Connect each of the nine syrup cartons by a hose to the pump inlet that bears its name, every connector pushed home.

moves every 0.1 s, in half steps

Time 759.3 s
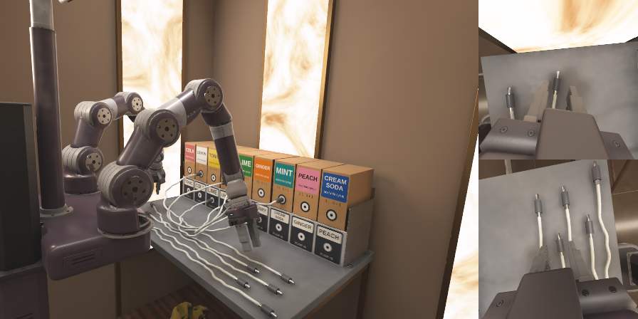C510 R519612453530591470430499428034e478494450 L401610589480591537588500547034e395501529

R498548498 L494534499500492502500
R498522498502500498500
L500502498
R500498500502500500500 L500498498502500498500
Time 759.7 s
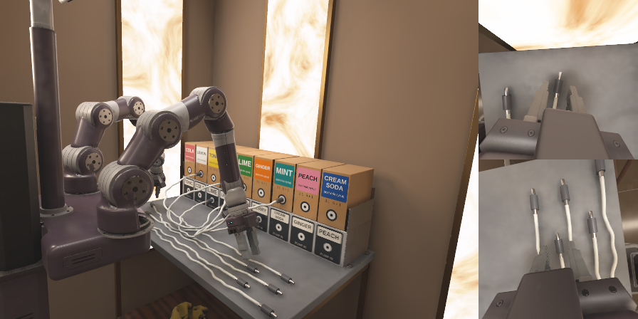C510 R519616453530590470430500428034e481499452 L400613589479591536587501549034e396504531

hold
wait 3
R500498498
R502498498
hold
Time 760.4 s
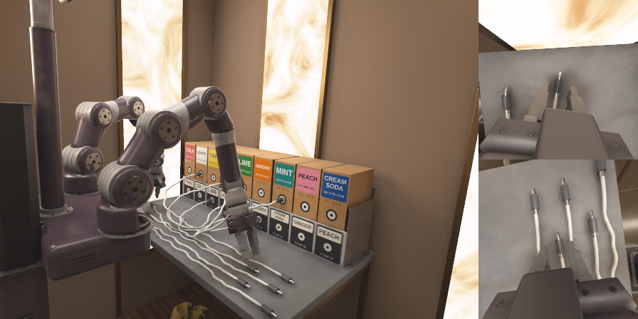C510 R519616453530591471430500428034e481499452 L400613589479591537587500549034e396505531

hold
hold
R498506500500500500497 L502508500
R498516500500498500500 L502518500
R500530500 L502532500
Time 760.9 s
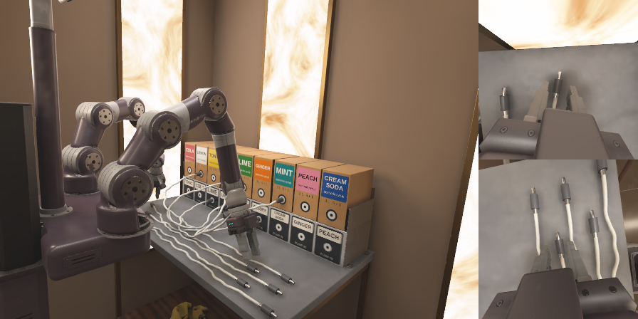C510 R519617454530591471430500428031e482500453 L400614589479591537587500549034e396506532

R500538500 L502540500
R500540500 L500540500
R498534498 L500532500
R500522498 L500522498
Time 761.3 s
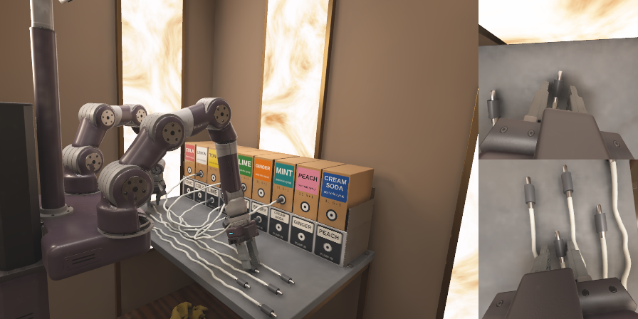C510 R519626454530591471431500428031e485507455 L401623590479591537587500549034e397513534

R500514498 L499514496
hold
hold
hold
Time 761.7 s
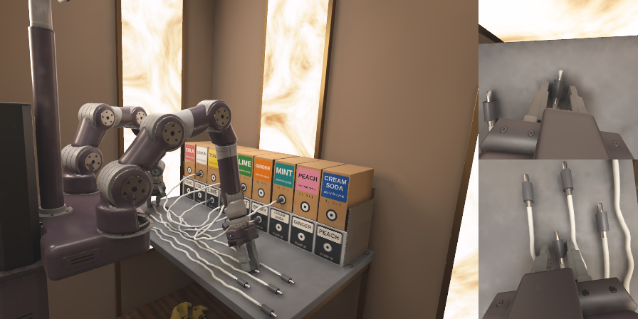C510 R519627454530591471431500428031e485508456 L401624590480591537587499549034e397514535

R500506498500500500469 L500502498498500502466
hold
hold
hold
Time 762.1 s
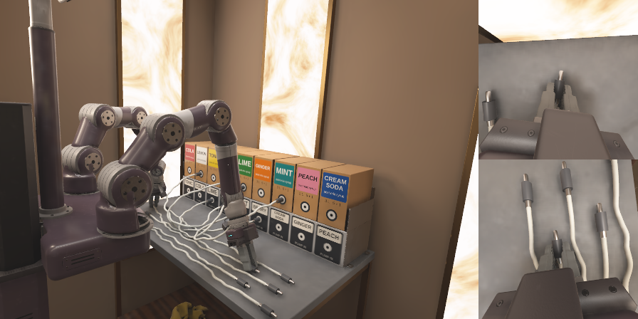C510 R519627454530591470431499428016e485508456 L401624590479591537587500549016e398514535

R502500500502498498500 L497498496500502500500
R502492500502496498500 L497488496500504500500
R500472498502492500500 L497468496502506498500
R495446495500488500500 L495442493503510495500
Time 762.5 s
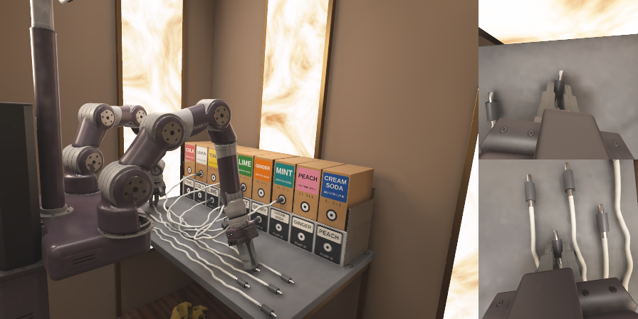C510 R519625454531591472433500426016e484506455 L401622590481591538588499547016e397512533

R486426490500486500500 L489422484503512493500
R477416485500486500500 L483410472501512494500
R473408482498488500500 L476406465501512496500
R470406478498490500500 L472408462499512496500
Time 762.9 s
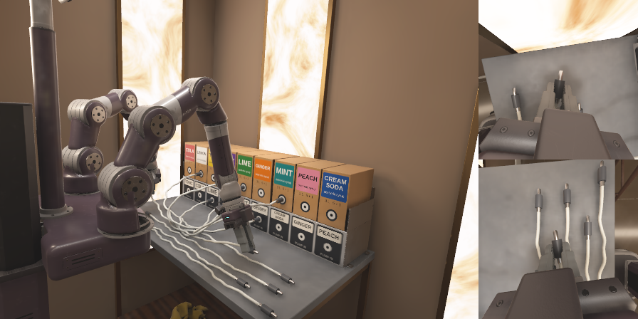C510 R515608452535591476441501419016e474491447 L398605585488590541592494538016e390497523

R465410473498490500500 L462416455497510496500
R458422464498488502500 L451430445493508497500
R448434454498488502500 L439444437493510497500
R440444443500490500500 L432452432495510497500
